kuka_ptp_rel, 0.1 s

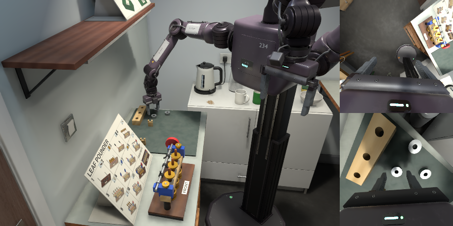R joints 75 89 -132 75 -33 12 0, 237 -630 55, 0 0 -100, -99 12 0, 56. L joints -12 146 29 101 -83 55 126, 431 297 576, 0 0 -100, 0 -100 0, 110. Torso joints 945. Base. Camera 1044 599 930, -52 -68 -52, -78 63 -4

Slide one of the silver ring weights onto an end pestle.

R: PTP_REL {A1 0.17, A2 0.28, A3 0.20, A4 0.48, A5 -0.31, A6 -0.38, A7 -0.08}
